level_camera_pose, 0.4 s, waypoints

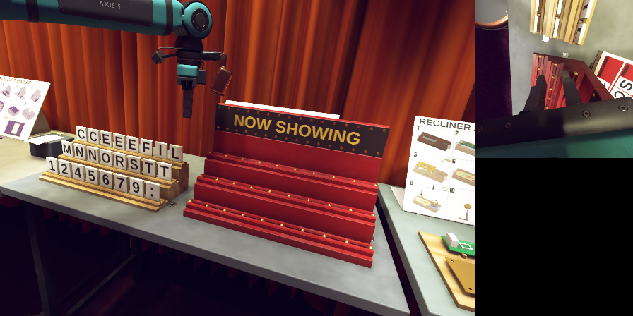R -123 128 728, 0 100 0, -8 0 100, 26. Camera 400, 3 32 95, 100 -9 0
R469532432500600500492500600026

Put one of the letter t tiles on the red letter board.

R453555436500600500532500595026
